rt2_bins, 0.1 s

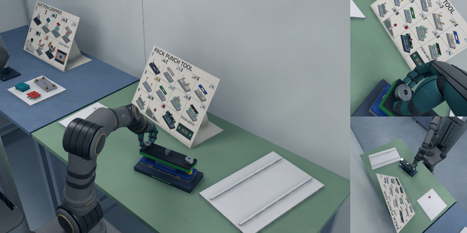R 449 142 109, 0 0 -100, 98 17 0, 36, tips 13 15 105, 20 64 105, 5 64 105. Base. Camera -319 -734 1013, 60 57 -56, 69 -73 -1

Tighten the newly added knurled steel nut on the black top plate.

0 128 128 128 128 128 128 174 128 128 128 128 128 128 128 128 128 128 128 128
